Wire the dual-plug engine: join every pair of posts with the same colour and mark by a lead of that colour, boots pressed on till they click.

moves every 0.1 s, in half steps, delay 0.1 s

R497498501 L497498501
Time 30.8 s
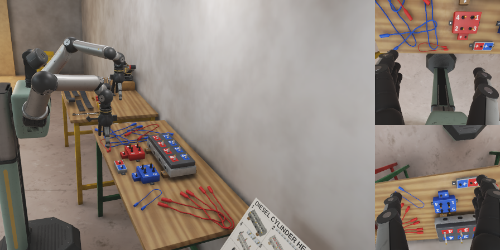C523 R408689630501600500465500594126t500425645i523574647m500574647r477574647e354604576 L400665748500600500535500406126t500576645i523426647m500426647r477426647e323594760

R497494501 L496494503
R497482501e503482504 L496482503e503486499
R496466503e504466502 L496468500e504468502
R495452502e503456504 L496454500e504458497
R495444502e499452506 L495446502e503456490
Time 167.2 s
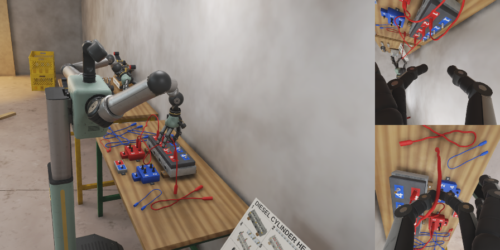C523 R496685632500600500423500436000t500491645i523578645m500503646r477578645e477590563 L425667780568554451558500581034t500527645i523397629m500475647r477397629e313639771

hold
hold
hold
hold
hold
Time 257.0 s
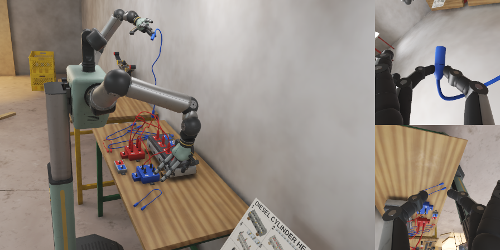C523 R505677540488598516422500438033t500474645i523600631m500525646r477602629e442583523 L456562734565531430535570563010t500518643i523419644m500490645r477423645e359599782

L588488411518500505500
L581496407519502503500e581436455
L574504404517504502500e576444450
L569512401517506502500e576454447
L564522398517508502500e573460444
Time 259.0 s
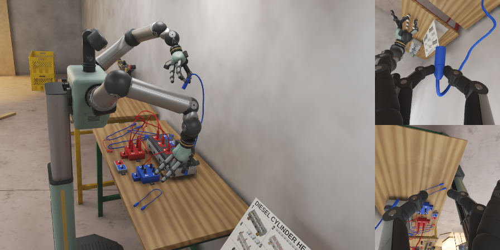C523 R506677539487598516422500438033t500474645i523600631m500525646r477602629e442583523 L506602620536574443565523572010t500518643i523419644m500490645r477423645e427569714

L484590419512524495500t500470483i500503501m500543467r500504502
L486598429511526492500t500475488m500537475
L491606452509526491500i500503501m500537476r500501500
L498616478506528492500t500471485m500541470r500499499
L509614514504528493500t500467481m500545463r500497499
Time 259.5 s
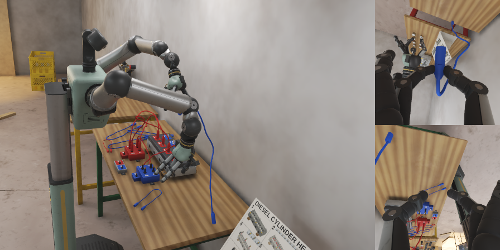C523 R505677539487598516422500438033t500474645i523600631m500525646r477602629e442583523 L503629599527579445581511557011t500518644i523422645m500490646r477426647e434576700

L518608548500528491500t500464477m500548457
L524590578496526491500t500461474i500499500m500551451e521550566
L523574596493524492500t500464479i500501500m500548459r500501500
L523560610491520491500t500470483i500505502m500543467r500504502
L521550613490518493500t500475488m500537475r500505502
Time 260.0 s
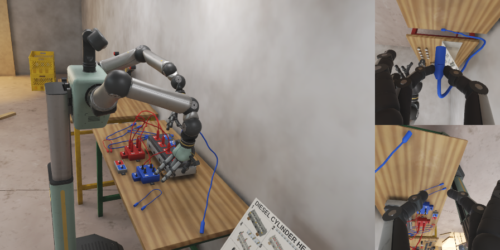C523 R506677539487598516422500438033t500474645i523600631m500525646r477602629e442583523 L509656613519577439594505535010t500518643i523423646m500490645r477423646e441590714

L522544616490516493500t500480491i500504502m500530482
L522544616488516493500t500481492i500500499m500529483r500501500
L520548620487516495500i500497499m500529484r500498499
L519552617487514495500
L518558611487514495500i500496499r500496498
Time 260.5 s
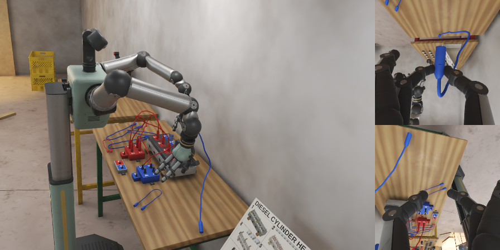C523 R505677539487598516422500438033t500474645i523600631m500525646r477602629e442583523 L515670644513569428598502519011t500518644i523427647m500490646r477427647e439603736

L514568605488514496500
L511582594488512498500
L509594582488510498500
L504606561489508499500
L501610541492506498500
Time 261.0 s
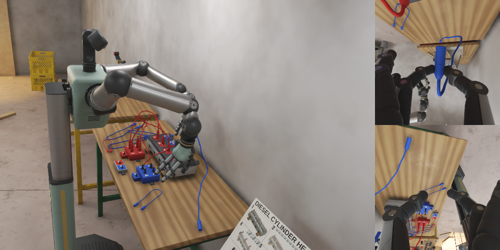C523 R505677539487598516422500438033t500474645i523600631m500525646r477602629e442583523 L519691671505559420600500507011t500519644i523423646m500490646r477423645e438620744

L497588519
L496558507498502499500
L495528502498500499500t500476489i500499499m500534478r500499500
Lt500480492i500500499m500529484r500500501
Lr500500501
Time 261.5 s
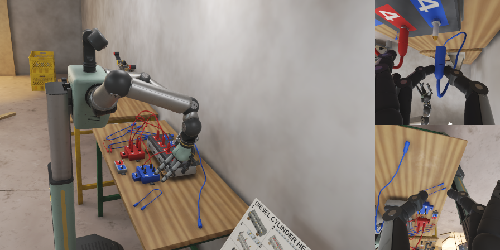C523 R506677539487598516422500438033t500474645i523600631m500525646r477602629e442583523 L520712677503556417600500503011t500518644i523423646m500490646r477423645e440636740

Li500499500r500501500
Lr500499499
hold
Lt500480491r500499500
L496496503
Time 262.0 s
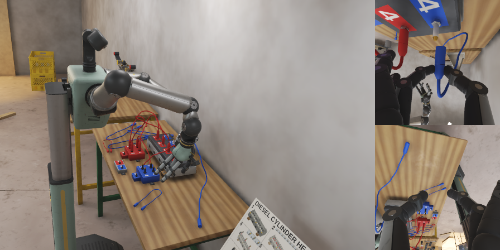C523 R506677539487598516422500438033t500474645i523600631m500525646r477602629e442583523 L520711677503556417600500504011t500519644i523422645m500490646r477422645e439636740

hold
hold
hold
hold
L485504503493500501500
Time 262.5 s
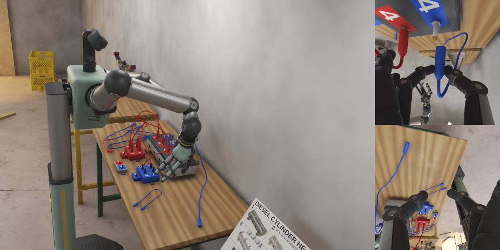C523 R505677539487598516422500438033t500474645i523600631m500525646r477602629e442583523 L520711677503556417600500504011t500519644i523422645m500490646r477422646e439636741

L475510505487500500500
L479514505489500499500
L489514503
L496514500
L496514498
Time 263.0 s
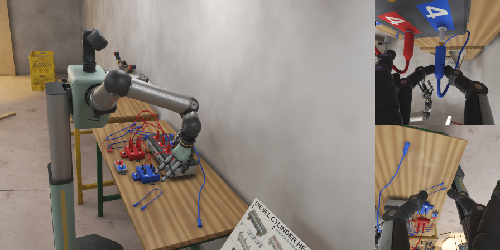C523 R505677539487598516422500438033t500474645i523600631m500525646r477602629e442583523 L516714678504550414600500504011t500519644i523422645m500490646r477422646e437640743

Lt500475488m500535477r500500499
Lt500471485m500540472
Lt500468482m500544466
Lt500464478m500548459r500503501
Lt500461475m500550453
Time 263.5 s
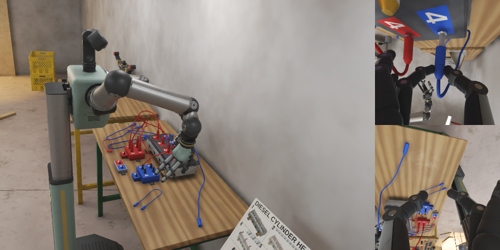C523 R506677539487598516422500438033t500474645i523600631m500525646r477602629e442583523 L516716678503550413600500504011t500518644i523422645m500490646r477420644e438641742

L497502501t500460473m500552450
L497510501
L496520500
L496524500
L496528500
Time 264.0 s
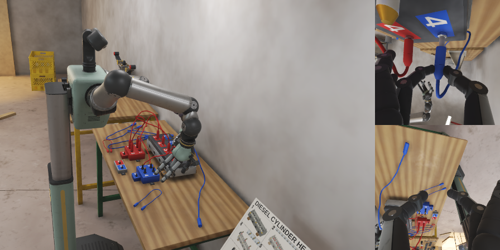C523 R505677539487598516422500438033t500474645i523600631m500525646r477602629e442583523 L517718678503550413600500504010t500517643i523422645m500490646r477418643e438643741

L496536500
L496536498r500504502
L496534500
hold
L495528502r500505503
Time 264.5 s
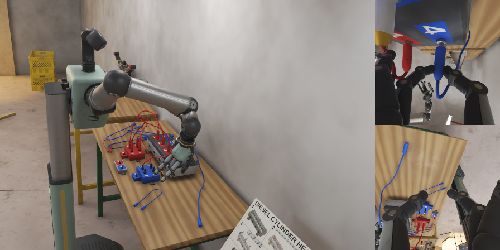C523 R505677539488598516422500438033t500474645i523600631m500525646r477602629e442583523 L517720678503549413600500503010t500517643i523422645m500489646r477415641e439646738

L496524500
hold
hold
L493524501
hold
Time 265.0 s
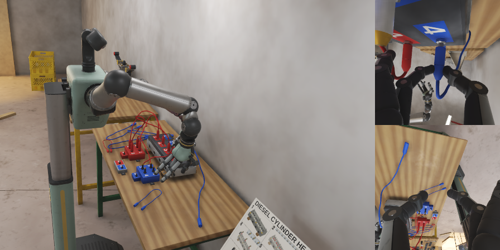C523 R505677539488598516422500438033t500474645i523600631m500525646r477602629e443583523 L517720678502549413600500503010t500517643i523422645m500489646r477413640e439646738

hold
L494524499512500499500
L494524499521500500500
L494526499525498500500
L494528499525498500500
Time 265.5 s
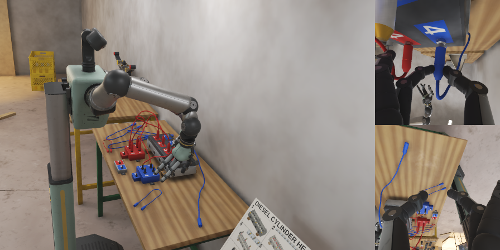C523 R505677539488598516422500438033t500474645i523600631m500525646r477602629e442583523 L517720678502554416600500502010t500517643i523422645m500489646r477413640e440643738

L494528499519498499500
L495528502
L494526503
L494522503
hold
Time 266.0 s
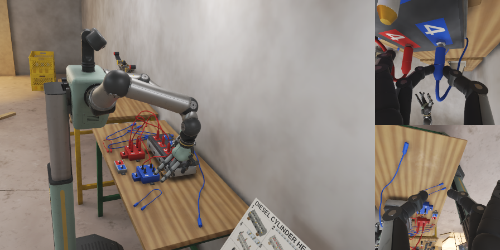C523 R505677539488598516422500438033t500474645i523600631m500525646r477602629e443583523 L517720677502562422600500502010t500517643i523422645m500489646r477412639e441637738

hold
hold
L494522503514498499500
L495522502523498499500
L495524502528498499500
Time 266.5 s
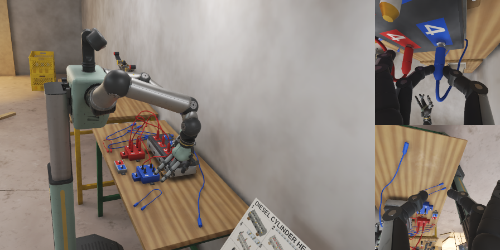C523 R505677539488598516422500438033t500474645i523600631m500525646r477602629e442583523 L517720677502566425600500502010t500517643i523422645m500489646r477412639e441635738

L495526502525498500500
L496522503519498499500
Lt500462475r500506503
L493512505r500505502
L493510505
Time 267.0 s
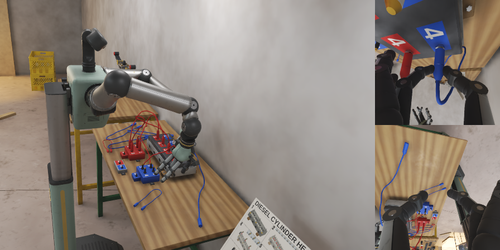C523 R505677539487598516422500438033t500474645i523600631m500525646r477602629e442583523 L517722677502575434600499503010t500517643i523422645m500489646r477420644e443629735

L495508504
hold
hold
L494518503
L494524503
L494526503
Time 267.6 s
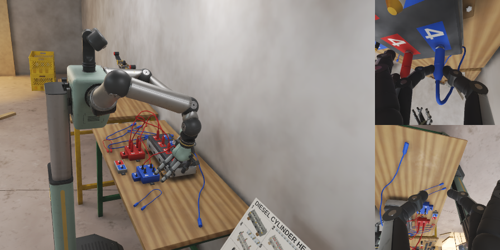C523 R505677539487598516422500438033t500474645i523600631m500525646r477602629e442583523 L517722677503575434600499503010t500517643i523422645m500489646r477422645e443629735

L494524503
L494518503
L494516503
hold
L494514503
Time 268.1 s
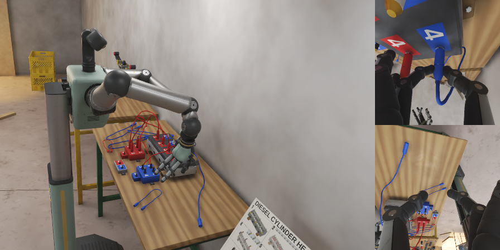C523 R505677539487598516422500438033t500474645i523600631m500525646r477602629e442583523 L517722677503575434600499503010t500517643i523422645m500489646r477422645e443629735

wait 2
L494510503
L494508503t500470483m500545466
Lt500489496m500518492
L494506503t500501500m500501500
Lm500500501
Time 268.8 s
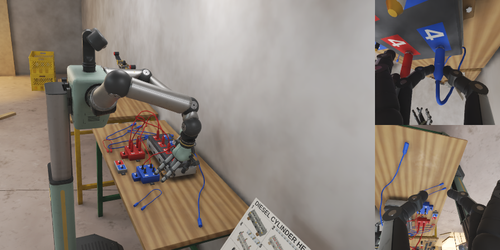C523 R505677539487598516422500438033t500474645i523600631m500525646r477602629e442583523 L517722677503576435600499503011t500518643i523422645m500489646r477422645e443629735

Lm500499500
Lt500500499
Lt500502500i500497499m500497499r500497499
Lt500508500i500490495m500490499r500490495
Lt500511501i500486492m500487500r500487493
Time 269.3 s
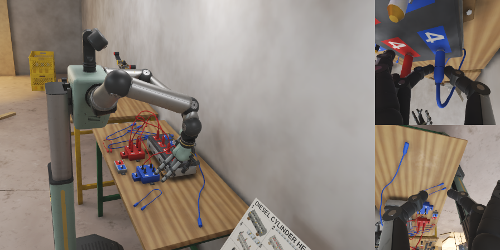C523 R506677539487598516422500438033t500474645i523600631m500525646r477602629e442583523 L516723677503576435600500503017t500521643i523420645m500486646r477421644e442629735

Lt500512501i500487492m500490500r500486492
Lt500505501i500488492m500495501r500487492
Lt500501501i500489492r500487491
Lt500497500i500491493r500485488
Lr500486487
